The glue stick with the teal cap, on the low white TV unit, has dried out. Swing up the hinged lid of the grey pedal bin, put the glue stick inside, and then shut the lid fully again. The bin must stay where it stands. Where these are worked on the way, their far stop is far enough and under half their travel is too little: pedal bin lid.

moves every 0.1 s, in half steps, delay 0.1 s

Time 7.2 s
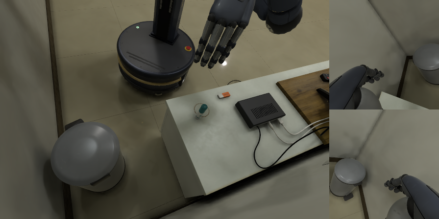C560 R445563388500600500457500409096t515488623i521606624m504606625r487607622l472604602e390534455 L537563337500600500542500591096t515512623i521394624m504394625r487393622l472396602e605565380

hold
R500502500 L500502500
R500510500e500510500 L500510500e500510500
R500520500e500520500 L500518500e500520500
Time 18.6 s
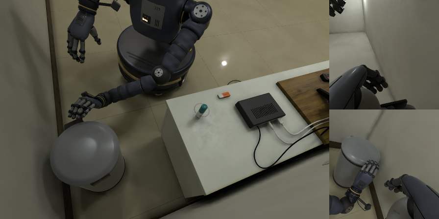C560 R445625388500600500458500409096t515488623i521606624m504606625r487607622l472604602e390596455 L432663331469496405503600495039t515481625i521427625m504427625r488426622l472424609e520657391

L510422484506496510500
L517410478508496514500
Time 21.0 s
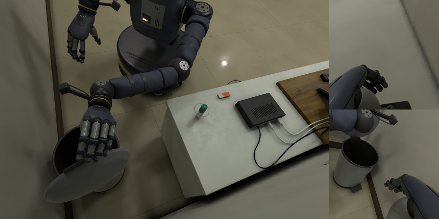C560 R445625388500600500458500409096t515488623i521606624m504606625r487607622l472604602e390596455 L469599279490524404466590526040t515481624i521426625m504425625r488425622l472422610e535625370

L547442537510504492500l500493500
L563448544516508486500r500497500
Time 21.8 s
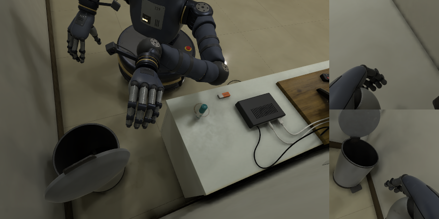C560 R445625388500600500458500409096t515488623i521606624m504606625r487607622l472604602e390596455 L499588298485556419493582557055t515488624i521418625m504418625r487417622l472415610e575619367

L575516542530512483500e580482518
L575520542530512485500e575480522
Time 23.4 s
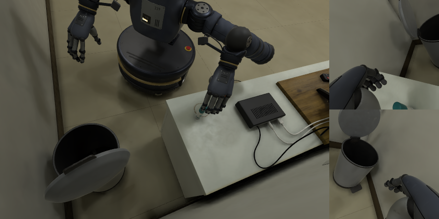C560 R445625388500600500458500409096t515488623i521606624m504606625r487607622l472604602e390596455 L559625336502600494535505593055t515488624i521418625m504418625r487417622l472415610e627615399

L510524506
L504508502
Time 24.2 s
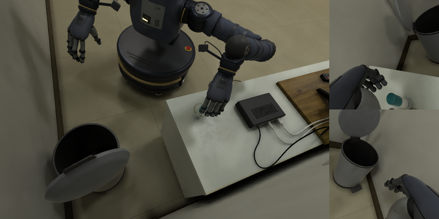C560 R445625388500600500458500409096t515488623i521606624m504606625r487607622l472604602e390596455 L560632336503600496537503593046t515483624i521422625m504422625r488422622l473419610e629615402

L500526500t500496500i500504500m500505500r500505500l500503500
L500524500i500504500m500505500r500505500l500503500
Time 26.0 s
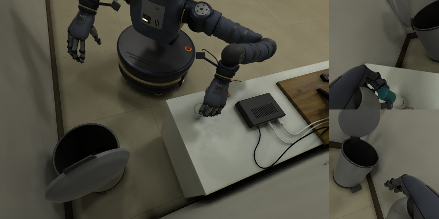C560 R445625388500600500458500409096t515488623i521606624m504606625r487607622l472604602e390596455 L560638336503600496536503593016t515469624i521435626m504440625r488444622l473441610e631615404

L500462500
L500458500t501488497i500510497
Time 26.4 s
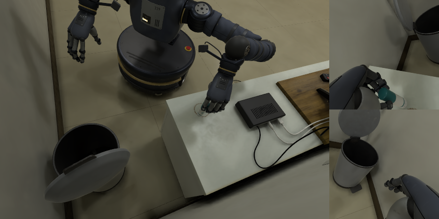C560 R445625388500600500458500409096t515488623i521606624m504606625r487607622l472604602e390596455 L560628336503600496536503593016t515470624i521436626m504441625r488444622l473442610e628615401

L498468500t502486496
L500476500t502485496
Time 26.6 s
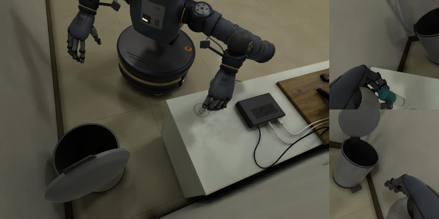C560 R445625388500600500458500409096t515488623i521606624m504606625r487607622l472604602e390596455 L560625336503600496536503593016t515469624i522436626m504441625r488444622l473442610e627615399

L500486500i499510497
Lm501504498
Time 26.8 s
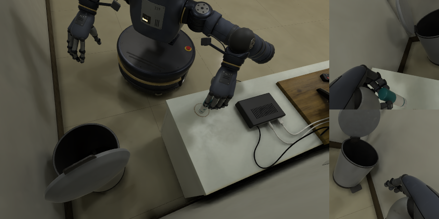C560 R445625388500600500458500409096t515488623i521606624m504606625r487607622l472604602e390596455 L560623336503600496536503593016t515469624i522435626m504441625r488444622l473442610e626615398

hold
hold
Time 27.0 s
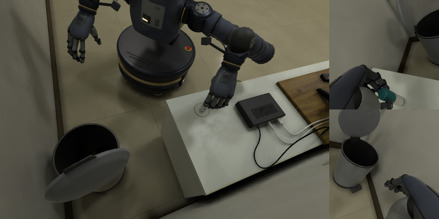C560 R445625388500600500458500409096t515488623i521606624m504606625r487607622l472604602e390596455 L560623336503600496536503593016t515469624i521436626m504441625r488444622l473442610e626615398

L470498491502502498500t501484495i499511497e479500469
L436498482e452504443
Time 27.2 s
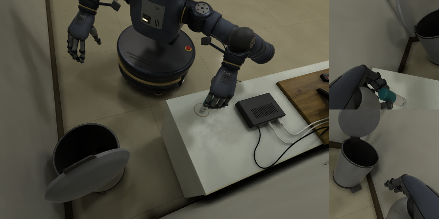C560 R445625388500600500458500409096t515488623i521606624m504606625r487607622l472604602e390596455 L558623335503600496537502593016t515469624i521436626m504441625r488444622l473442610e624615396

L413500476502502496500t502483495
L403502473m500505498
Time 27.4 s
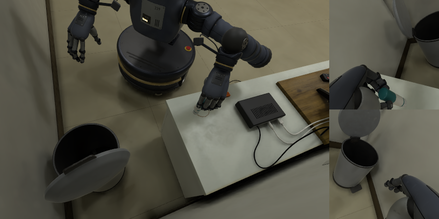C560 R445625388500600500457500409096t515488623i521606624m504606625r487607622l472604602e390596455 L548623332505600497538501593016t515469624i521435626m504441625r488444622l473442610e617616388

L395502471500502498500
L395504471500502498500
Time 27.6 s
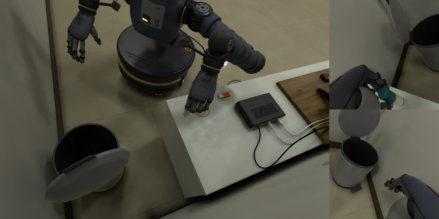C560 R445625388500600500457500409096t515488623i521606624m504606625r487607622l472604602e390596455 L540623330505600498538500592016t515469624i521435626m504441625r488444622l473442610e612616383

L397508471502502498500
L397510471500504498500
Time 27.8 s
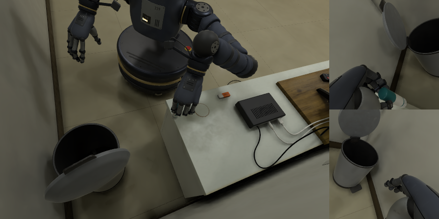C560 R445625388500600500458500409096t515488623i521606624m504606625r487607622l472604602e390596455 L525624326506600499539499592016t515469624i521435626m504441625r488444622l473442610e596617374

L397514473
L399518473500502500500e415494472
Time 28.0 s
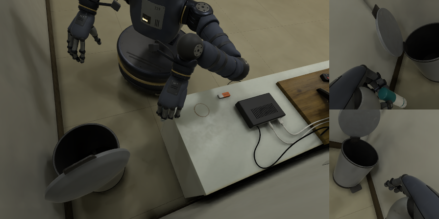C560 R445625388500600500458500409096t515488623i521606624m504606625r487607622l472604602e390596455 L514626323507600499540498592016t515469624i521435626m504441625r488444622l473442610e586617370

L401522471500502502500e421498480
L401526471498504502500e418500484
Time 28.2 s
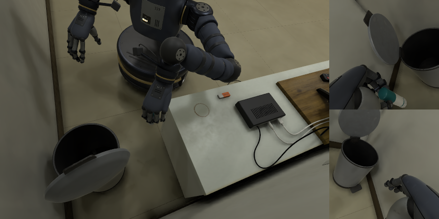C560 R445625388500600500458500409096t515488623i521606624m504606625r487607622l472604602e390596455 L503628320507600499541498591016t515469624i521435626m504441625r488444622l473442610e577616367

L403534471498504502500
L405540471
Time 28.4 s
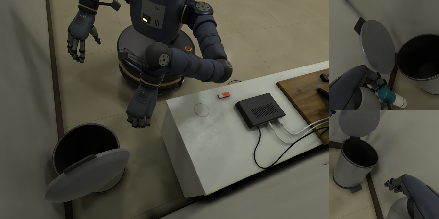C560 R445625388500600500458500409096t515488623i521606624m504606625r487607622l472604602e390596455 L494630317507600499542498591016t515469624i521435626m504441625r488444622l473442610e572616367

L409548472498504502500
L413556474
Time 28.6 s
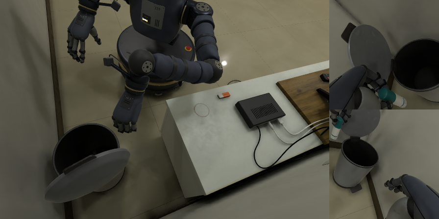C560 R445625388500600500458500409096t515488623i521606624m504606625r487607622l472604602e390596455 L481637314506600498543499590016t515469624i521435626m504441625r488444622l473442610e558617366

L421566474498504504500
L429574474t501485495i499512496
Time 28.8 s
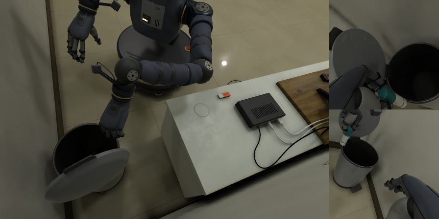C560 R445625388500600500458500409096t515488623i521606624m504606625r487607622l472604602e390596455 L472643311506600498545499589016t515469624i521435626m504441625r488444622l473442610e550620367

L439584474498502502500
L445590478500504500500
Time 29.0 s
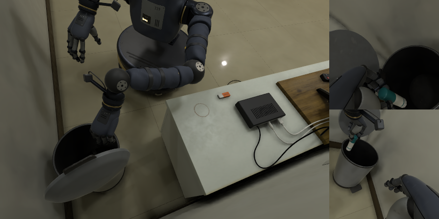C560 R445625388500600500458500409096t515488623i521606624m504606625r487607622l472604602e390596455 L465652308505600498545500589016t515469624i521435626m504441625r488444622l473442610e543623368

L457598481500504500500
L464600485500504500500
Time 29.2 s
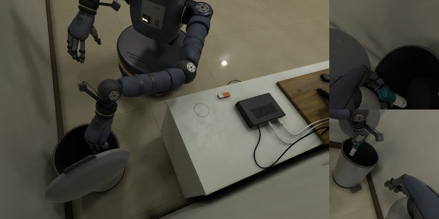C560 R445625388500600500458500409096t515488623i521606624m504606625r487607622l472604602e390596455 L460663306506600498547499588016t515469624i521436626m504441625r488444622l473442610e537626370

L472602487500504500500e461534521
L478600493500504500500e465530519
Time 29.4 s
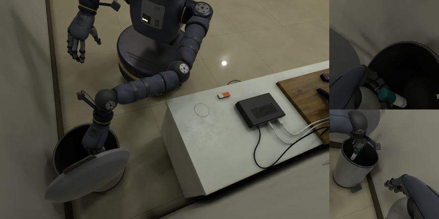C560 R445625388500600500458500409096t515488623i521606624m504606625r487607622l472604602e390596455 L456674305506600498548498588016t515469624i521436626m504441625r488444622l473442610e532630373

L484594496500504500500
L486586500
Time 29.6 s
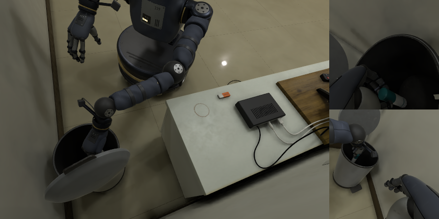C560 R445625388500600500458500409096t515488623i521606624m504606625r487607622l472604602e390596455 L454685305507600499550498587016t515469624i521436626m504441625r488444622l473442610e528633375

L490572502500502500500
L494554502500504500500
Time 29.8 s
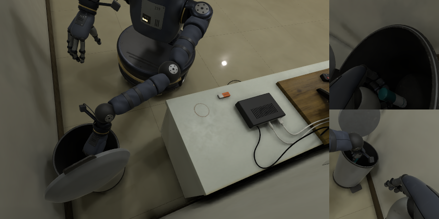C560 R445625388500600500458500409096t515488623i521606624m504606625r487607622l472604602e390596455 L453693305507600499550498586016t515469624i521436626m504441625r488444622l473442610e524636378

L496530502
hold
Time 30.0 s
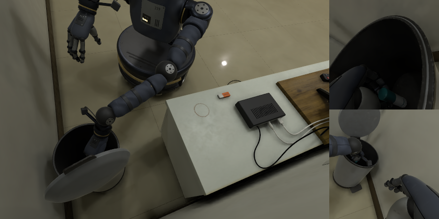C560 R445625388500600500458500409096t515488623i521606624m504606625r487607622l472604602e390596455 L453697305507600499552497586016t515469624i521436626m504441625r488444622l473442610e522637379

hold
hold
L500502500t501488497i500509498m500504499
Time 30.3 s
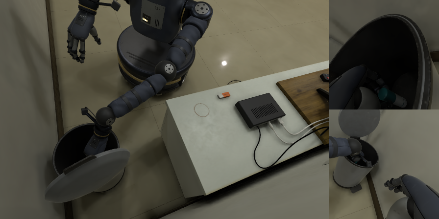C560 R445625388500600500458500409096t515488623i521606624m504606625r487607622l472604602e390596455 L452697305507600499552498586016t515469624i521436626m504441625r488444622l473442610e522637379

Lt500496499i500503499m500501499
L500502500t500501500i500499500m500499500r500499500l500499500
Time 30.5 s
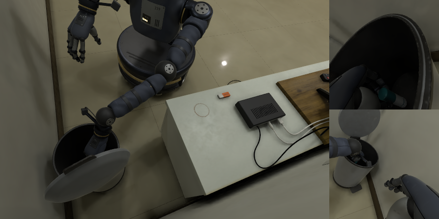C560 R445625388500600500458500409096t515488623i521606624m504606625r487607622l472604602e390596455 L452697305507600499552498586016t515469624i521435626m504441625r488444622l473442610e522637379

L500498498t500502500i500498500m500498500r500497500l500497500
L502476496498498502500t500503500i500497500m500496500r500496500l500496500
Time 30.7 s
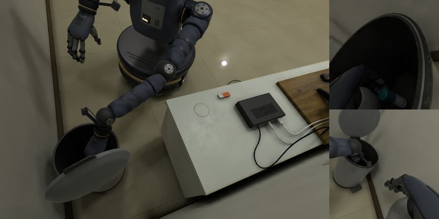C560 R445625388500600500458500409096t515488623i521606624m504606625r487607622l472604602e390596455 L452697305507600499551498586018t515471624i521434626m504440625r488443622l473441610e521637379

L502446492494494504500t500504500i500496500m500495500r500495500l500495500
L504422488492490506500t500511500i500489500m500486500r500485500l500488500
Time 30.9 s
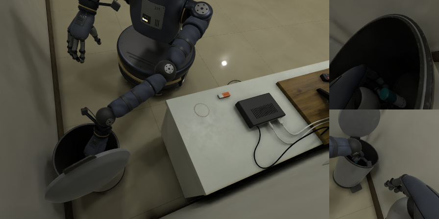C560 R445625388500600500458500409096t515488623i521606624m504606625r487607622l472604602e390596455 L453694304506600497550499586022t515472624i521433626m504438625r488440622l473439610e525636377

L502408488490488508500t500511500m500486500l499483500
L504400488486488510500l500486500e539470477
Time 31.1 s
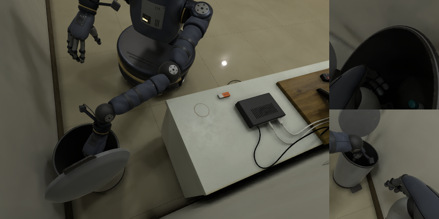C560 R445625388500600500458500409096t515488623i521606624m504606625r487607622l472604602e390596455 L453684303503600494547504588034t515478625i521427626m504431625r487433622l473432610e529634375

L502396488484486512500r500492500l500491499e537466481
L502396490482482514500e530468485
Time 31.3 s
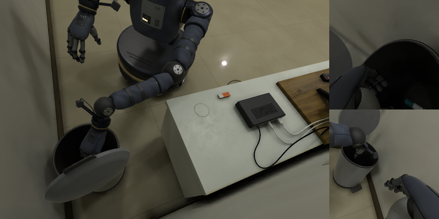C560 R445625388500600500458500409096t515488623i521606624m504606625r487607622l472604602e390596455 L453676302501599490543509590044t515482624i521423626m504424625r487427622l472423610e531632373

L502394492480482515500e522468485
L502394494478482515500
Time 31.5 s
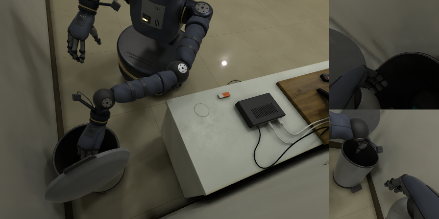C560 R445625388500600500458500409096t515488623i521606624m504606625r487607622l472604602e390596455 L453661300495598481535520592046t515484624i521422626m504423625r487423622l472420609e535626371

L500394494478480515500
L500396494478480515500
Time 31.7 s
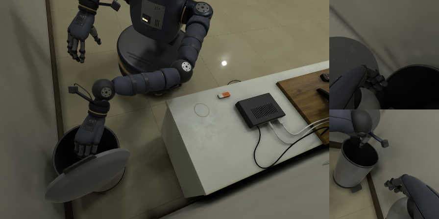C560 R445625388500600500458500409096t515488623i521606624m504606625r487607622l472604602e390596455 L453649299491595471527530592046t515484624i521422626m504423625r487422622l472420609e537623370

L500394492476482515500
L502396490476482515500
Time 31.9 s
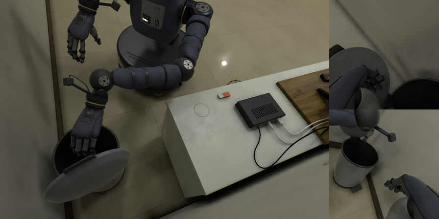C560 R445625388500600500458500409096t515488623i521606624m504606625r487607622l472604602e390596455 L453638298488592462518539590046t515484624i521422626m504423625r487422622l472420609e536620370

L504396488476480515500e490456500
L506398482476480515500
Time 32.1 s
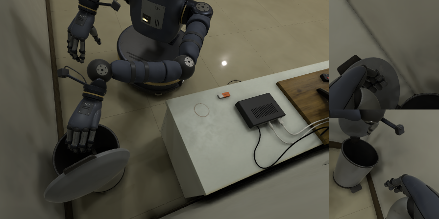C560 R445625388500600500458500409096t515488623i521606624m504606625r487607622l472604602e390596455 L453629297486588455511546588046t515484624i521422626m504423625r487422622l472420609e536618370

L511400476476482517500
L519414464477480521500
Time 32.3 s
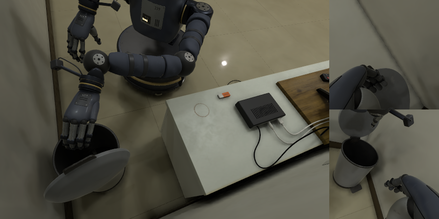C560 R445625388500600500458500409096t515488623i521606624m504606625r487607622l472604602e390596455 L454614294484581444499557582046t515484624i521422626m504423625r487422622l472420609e534611370

L525428453479480523500
L530454445483484524500
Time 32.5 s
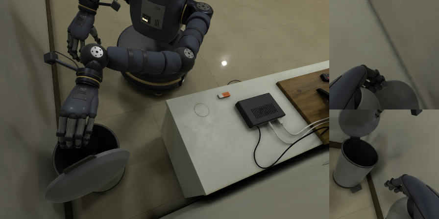C560 R445625388500600500458500409096t515488623i521606624m504606625r487607622l472604602e390596455 L456605289482575436487563577046t515484624i521422626m504423625r487422622l472420609e533609371

L536478443487486524500
L536498445491490520500
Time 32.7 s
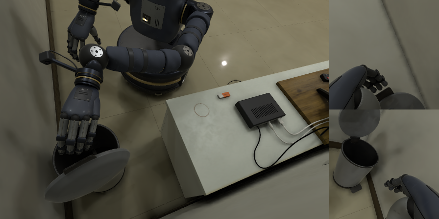C560 R445625388500600500458500409096t515488623i521606624m504606625r487607622l472604602e390596455 L460600283479569431477565572046t515484624i521422626m504423625r487422622l472420609e532609371

L529508455494494516500
L517508474496496510500
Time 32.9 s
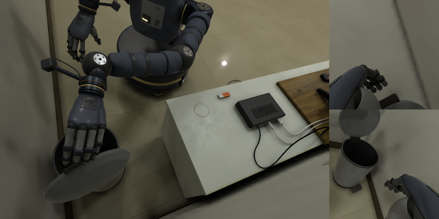C560 R445625388500600500458500409096t515488623i521606624m504606625r487607622l472604602e390596455 L463600277476566429470565570046t515484624i521422626m504423625r487422622l472420609e533610371

hold
hold
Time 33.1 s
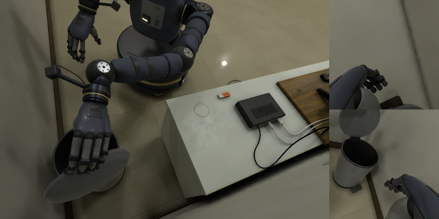C560 R445625388500600500458500409096t515488623i521606624m504606625r487607622l472604602e390596455 L465601274475564427468565569046t515484624i521422626m504423625r487422622l472420609e533610371

hold
L500524500t500496500i500505500m500504500r500504500l500504500
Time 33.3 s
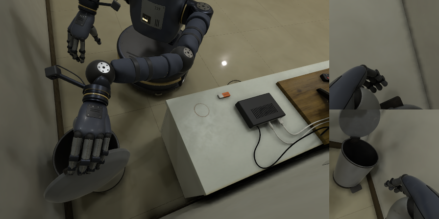C560 R445625388500600500458500409096t515488623i521606624m504606625r487607622l472604602e390596455 L465601275475564427468565569046t515484624i521422626m504423625r487422622l472420609e533610371

L498544504498500498500t501493499i500504499m500501499e510520494
L492544512494500496500t500496500m500503500
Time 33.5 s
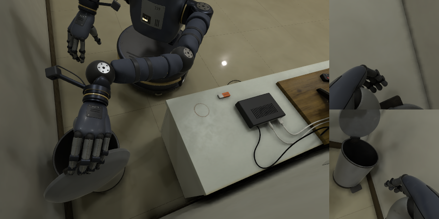C560 R445625388500600500458500409096t515488623i521606624m504606625r487607622l472604602e390596455 L464603275475564427468565569045t515483624i521423626m504424625r487422622l472421609e533611371

L483528526488502496500t500494499i500503499
L473520545482502496500t500501500i500501500
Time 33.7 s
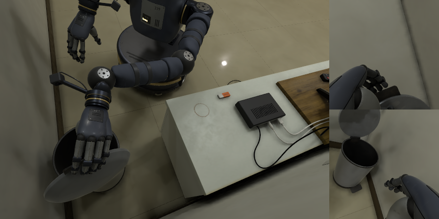C560 R445625388500600500458500409096t515488623i521606624m504606625r487607622l472604602e390596455 L463608277476562425469568566038t515479624i521426625m504425625r487426622l472424609e535615370

L462518561476502495500t500497500i500502500m501500500r500505500l500505500
L454520573472504493500t500503501i500500501m500501500r500500499l500501500
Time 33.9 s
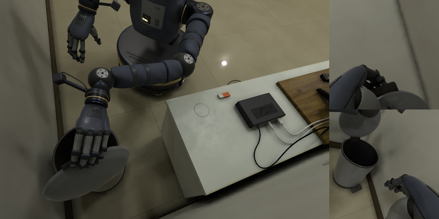C560 R445625388500600500458500409096t515488623i521606624m504606625r487607622l472604602e390596455 L461610280477558422470572563035t515477624i521427625m504426625r487426622l472424609e536617370

L450528577468506491500e496528504
L450538577466508491500r500498500
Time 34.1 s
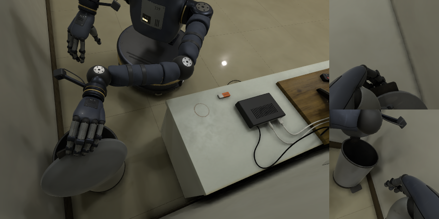C560 R445625388500600500458500409096t515488623i521606624m504606625r487607622l472604602e390596455 L455612290477548415474581553036t515478624i521427626m504427625r487428622l472426609e535622370

L452544577466508491500t500501500
L454554573468508491500m500499500l500499500
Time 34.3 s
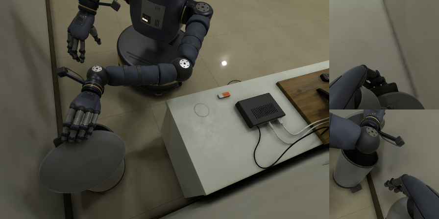C560 R445625388500600500458500409096t515488623i521606624m504606625r487607622l472604602e390596455 L449616299476537410478588542037t515480625i521426626m504427625r487426622l472425609e534626371

L456560569468508489500
L458566567468510489500e480538517
